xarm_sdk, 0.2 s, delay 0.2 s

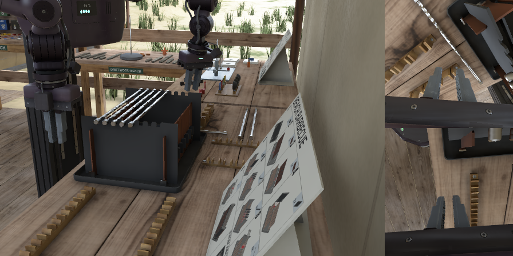R 304 -281 143, -1 0 -100, 92 40 0, 12. L 300 245 161, -18 2 -98, -32 -95 4, 22. Base. Camera 1006 -745 457, -54 77 -34, 81 58 2
right.set_servo_cartesian([303.5, -281.5, 142.9, -179.7, -0.1, 113.7])
right.set_gripper_position(94)
left.set_servo_cartesian([300.5, 245.3, 160.5, 177.8, 10.2, -19.1])
left.set_gripper_position(171)
base.move(0.0, 0.0, 0.0)

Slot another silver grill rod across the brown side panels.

right.set_servo_cartesian([304.3, -280.2, 142.4, -179.9, 0.2, 113.7])
left.set_servo_cartesian([277.5, 235.9, 148.4, 177.4, 13.2, 7.9])
base.move(0.0, -0.1, 0.0)
